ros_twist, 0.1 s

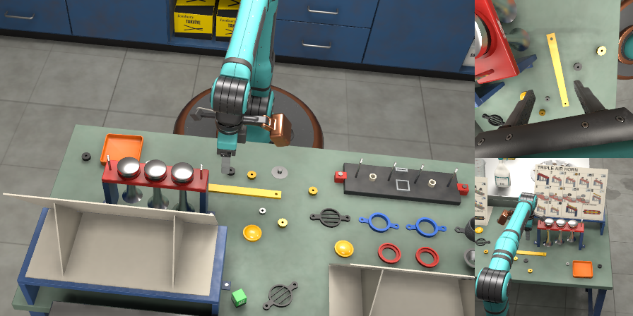R 596 -105 159, 1 0 -100, -100 9 -1, 70. Camera 1609 -147 1374, -64 4 -77, 0 100 5

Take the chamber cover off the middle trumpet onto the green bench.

twist: {linear: {x: 0.052, y: -0.150, z: 0.170}, angular: {x: 0.00, y: 0.00, z: 0.00}}
gripper: {position: 0.070}
